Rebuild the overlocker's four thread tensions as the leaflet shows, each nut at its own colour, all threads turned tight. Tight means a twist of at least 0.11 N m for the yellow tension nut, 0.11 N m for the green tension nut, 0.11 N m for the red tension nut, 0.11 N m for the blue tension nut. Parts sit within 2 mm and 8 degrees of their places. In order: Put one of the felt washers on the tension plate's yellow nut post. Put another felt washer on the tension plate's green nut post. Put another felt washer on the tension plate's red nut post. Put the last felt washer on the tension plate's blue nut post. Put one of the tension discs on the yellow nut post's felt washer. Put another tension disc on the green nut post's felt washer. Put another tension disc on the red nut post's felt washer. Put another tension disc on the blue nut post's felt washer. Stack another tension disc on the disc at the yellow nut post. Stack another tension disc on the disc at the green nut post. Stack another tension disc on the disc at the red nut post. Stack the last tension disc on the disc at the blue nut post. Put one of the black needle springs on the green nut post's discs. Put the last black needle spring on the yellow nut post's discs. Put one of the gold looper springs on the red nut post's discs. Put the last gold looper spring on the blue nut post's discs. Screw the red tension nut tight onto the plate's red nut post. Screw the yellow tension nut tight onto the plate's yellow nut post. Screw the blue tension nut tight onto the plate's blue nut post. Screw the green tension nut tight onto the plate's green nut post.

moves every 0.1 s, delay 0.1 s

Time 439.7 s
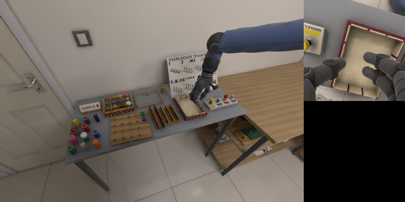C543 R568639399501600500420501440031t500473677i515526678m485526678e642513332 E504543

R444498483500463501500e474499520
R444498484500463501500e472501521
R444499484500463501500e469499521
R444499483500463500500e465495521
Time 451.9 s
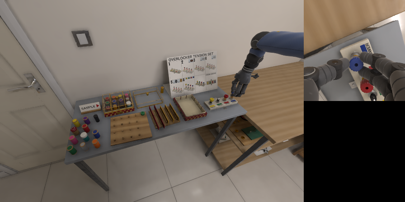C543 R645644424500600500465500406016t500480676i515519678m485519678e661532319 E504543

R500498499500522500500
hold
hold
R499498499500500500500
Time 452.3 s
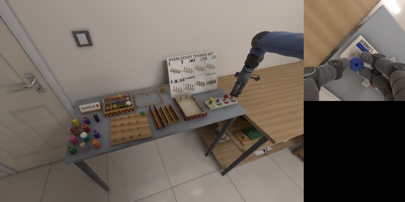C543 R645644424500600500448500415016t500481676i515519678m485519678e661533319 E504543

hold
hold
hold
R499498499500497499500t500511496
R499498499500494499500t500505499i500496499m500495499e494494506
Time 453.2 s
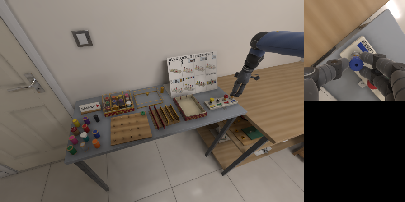C543 R645644424501600500466500406021t500478677i515521678m485522678e660528319 E504543

R498498499501455500500
R498497498500457500500m500502499
R498498499500472500500
R498498500500489500500t500499500m500501500
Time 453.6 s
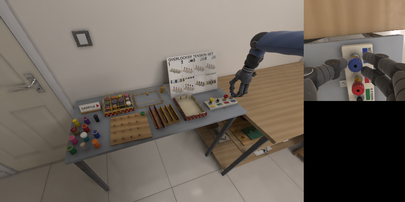C543 R645644424501600500526500404026t500476677i515524678m485524678e659525319 E504543

hold
R499498498t500498500
Rt500497500i500501500m500501500
hold
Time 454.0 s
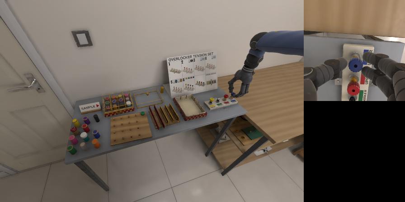C543 R645645424500600500530500405028t500475677i515525678m485525678e659525319 E504543

R500498498
R510498492
R521498484
R519498474
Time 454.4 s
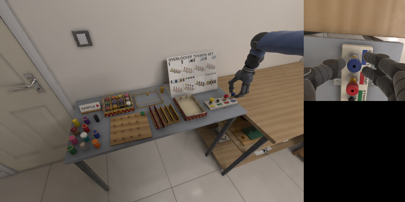C543 R648644422501600500530500405032t500471677i515525678m485526678e662525316 E504543

R508499468
R488499471t500507499
R470498482t500507498
R467498503
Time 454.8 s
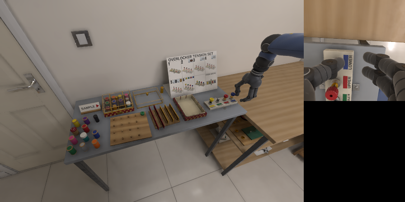C543 R649644411500600501529500404028t500475676i515526678m485526678e667526308 E504543

R476500520
R493500528t500496501
R510500526t500491503
R526500514t500487505
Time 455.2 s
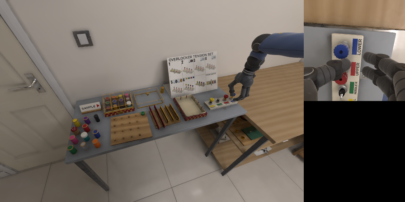C543 R642644419500600500531500405022t500481673i515526678m485526678e662526317 E504543

R534504498t500491503
R525503481t500499501
R508498470t500504500e517499477
R487495472t500505499
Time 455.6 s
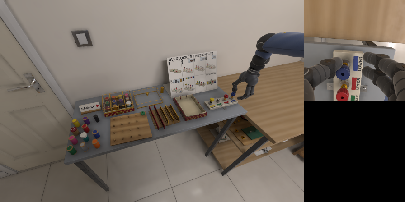C543 R652645416500600500530500405038t500466678i515526678m485526678e666526310 E504543

R470496482t500506499
R467497504t500502499
R475500521t500498500
R493501528
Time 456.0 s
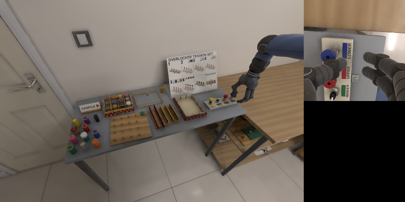C543 R643644413501600500530500405025t500478675i515526678m485526678e665526313 E504543

R511500526t500491503
R527500514t500490503
R532501497
R522499481
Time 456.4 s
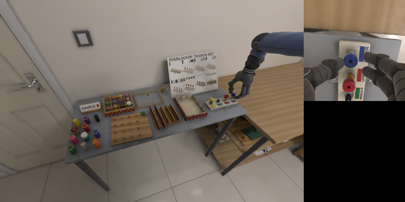C543 R648645420500600500531500405037t500467678i515526678m485526678e663527315 E504543

R507497470t500504499e517499477
R487496472t500506499
R470497482t500507499
R467498504t500502500
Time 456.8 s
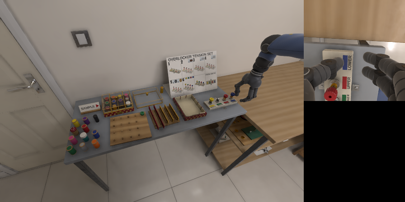C543 R649645411500600501529500404029t500474676i515526678m485526678e667526308 E504543

R476500521
R494500528t500496501
R511500526t500491502
R527500514t500489503
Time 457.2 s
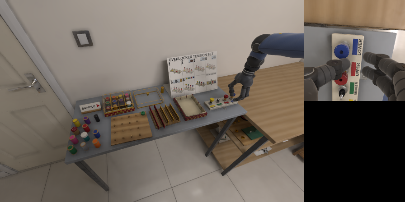C543 R642644419500600500531500405026t500478675i515526678m485526678e662526317 E504543

R532502498t500496501
R523499481t500501500e513502484
R507497469t500504499e517498477
R486496468t500506498
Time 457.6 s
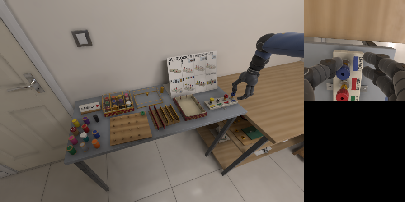C543 R652645416500600500530500405038t500466678i515526678m485526678e666526310 E504543

R467497475t500506498
R462497501t500503499
R471500525t500501500
R492500537t500500501
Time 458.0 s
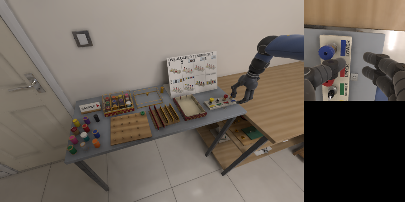C543 R641645412501600501530500405031t500473676i515526678m485526678e664526313 E504543

R513499533
R517498519501499500500
hold
R500497499
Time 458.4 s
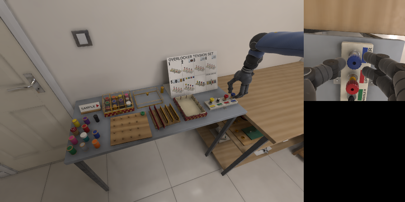C543 R645645423500600500531500405031t500473677i515526678m485526678e659527319 E504543

hold
hold
hold
Rt500504500i500496500m500496500
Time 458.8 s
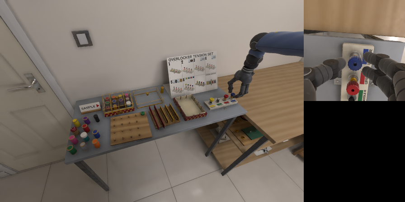C543 R645645423501600500531500405031t500473677i515526678m485526678e659527319 E504543

R499498498500502500500t500506500i500494500m500495500
R499498498500504500500t500506500m500495500
R499498499500505500500t500506500i500494500m500495500
R499498499500511500500t500500499i500494500m500495500
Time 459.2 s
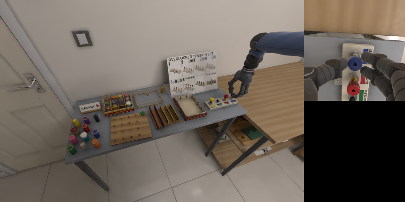C543 R644645423500600500528500404022t500477677i515520678m485521678e660527319 E504543

R499498499500519500500t500500499i500499499m500495500e498505504
R499499499500531500500t500505498i500497498m500498499
R499498500500540500500t500511497i500495498m500496498
R499498499500545500500t500516495i500490497m500492497
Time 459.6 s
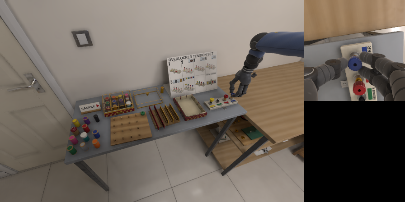C543 R645645423501600500493500400019t500478677i515519678m485519678e660530319 E504543

R499498499500546500500t500516494i500489496m500490496e499511504
R499498499500545500500
R499498499500544500500
R499498499500537501500e496502506
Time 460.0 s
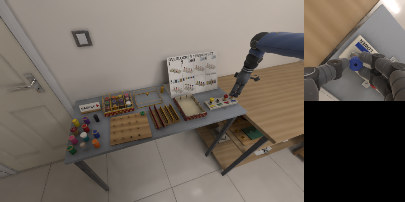C543 R645645423501600500434501425016t500480676i515518678m485519678e661533319 E504543

R499498499500530501500t500514495m500490496
R498497499500526500500e496499505
R499498499500525500500
R498498500500525500500e496498504
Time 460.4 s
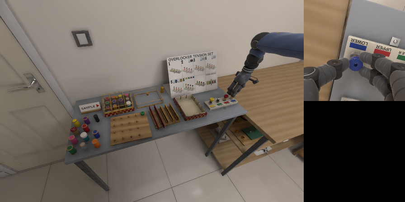C543 R645645423500600499408500461016t500480676i515518678m485519678e661532319 E504543

R499498500500526500500
R498497500500525500500e496501505
R499498500500525500500
R499498500500525500500
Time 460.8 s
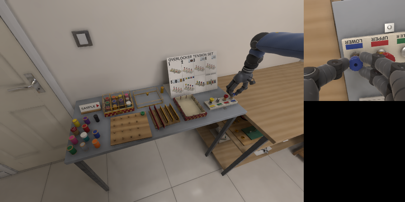C543 R645645423500600499400500497016t500480677i515518678m485519678e660531319 E504543

R499497500500526500500e498503503
R499497500500526500500e496496504
R499497500500525500500
R499497500501525500500
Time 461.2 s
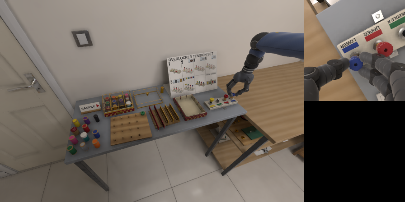C543 R645646423500600499406501534016t500480677i515518678m485519678e660531319 E504543

R499498500501526500500
R499498500500526500500e499506502
R499497501500525500500e496499504
R499497501500525500500e495494504
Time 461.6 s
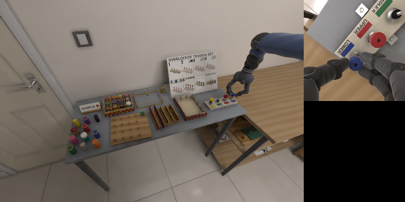C543 R645646423500600499425501566016t500480677i515518678m485519678e661532319 E504543

R499497500500525500500
R500497500501525500500
R500498500501526500500
R500497500500526500500e499502501
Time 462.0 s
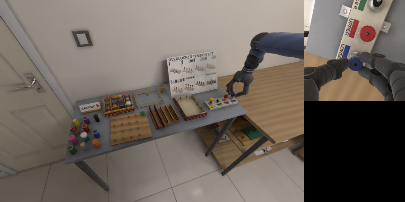C543 R645645423500600499453500588016t500480677i515518678m485518678e662533318 E504543

R500497501500525500500e496495503
R500497501500525500500
R500497500501526500500e499504503
R500498500501526500500
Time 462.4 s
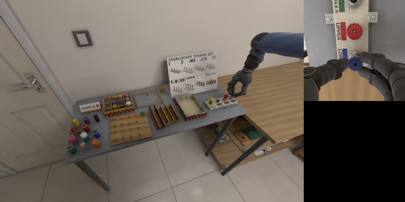C543 R645645423499600499489501599016t500480677i515518678m485518677e661532318 E504543

R500497500501525500500
R501497500500525500500e498503503
R501498500500526500500e496496504
R500497500500526500500
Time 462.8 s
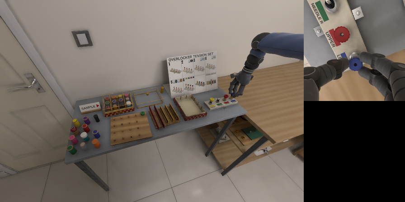C543 R645645423499600499526501597016t500479677i515518678m485518677e661531318 E504543

R500497500500525500500
R501498500500525500500e499505502
R501497500501526499500
R501497499501526499500
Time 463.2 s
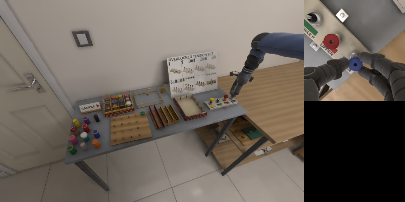C543 R644645423499600500559501581016t500479677i515518678m485518677e662532318 E504543

R501497499500526500500
R501498499500525500500
R501497499500523500500
R501497499500516500500
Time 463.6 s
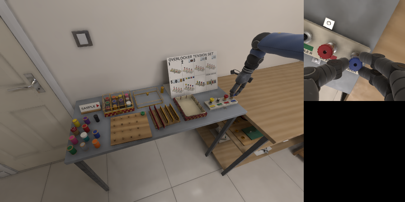C543 R644645423499600500584501554016t500479677i515518678m485518677e663535317 E504543

hold
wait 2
R499498499500500500500
hold
hold
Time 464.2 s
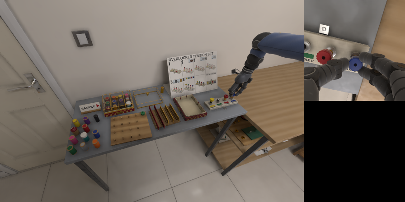C543 R644645423499600500589501546016t500479677i515518678m485518677e663536317 E504543

hold
R499498499
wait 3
R500498499500498499500t500511496i500493498m500493498
R501497499500495499500t500503499i500498499m500498499
R500497499501488499500t500499500i500501500m500501500
R500498499501480500500t500498500i500502500m500502500
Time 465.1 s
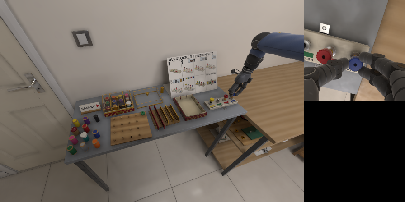C543 R644645423499600500586501550018t500478677i515518678m485519677e663536317 E504543

R500498499500468500500t500497500i500503500m500504500
R500498499500457499500t500497500i500504500m500505500e494491505
R499498499501451499500t500498499m500503500
R499497498501450500500t500498499i500503500
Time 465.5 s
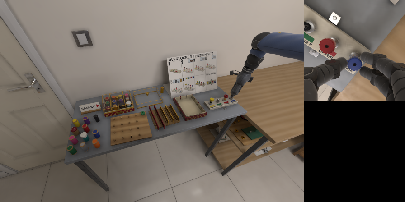C543 R645645423499600500551500586026t500475677i515522678m485523678e662532318 E504543

R499498498500450500500m500501500e494492505
R500498499500450499500
R499497500500450499500t500501500i500501500
R500498499500449500500t500501500e493491505
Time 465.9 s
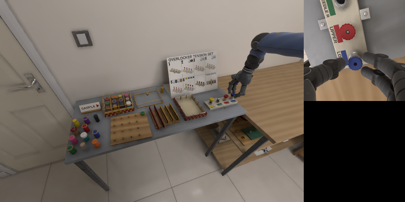C543 R645645423499600500480500598029t500473676i515524678m485524678e660528319 E504543

R500498500500448500500
R500498499500448500500
R499497500501448499500e491489507
R499498500501448500500
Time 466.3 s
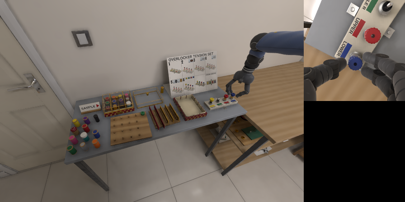C543 R645645423499600499419500558028t500474676i515524678m485524678e657522320 E504543

R498498500501448500500e490488507
R499499499500448499500
R499497500500447499500
R498497500500447500500e488488508
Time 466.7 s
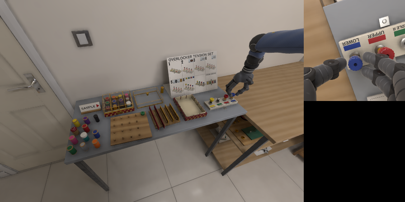C543 R645645423500600499401500487028t500474676i515524678m485524678e654516322 E504543

R498498500501446500500
R498498500501447500500
R499498499501450499500
R499497499501466499500
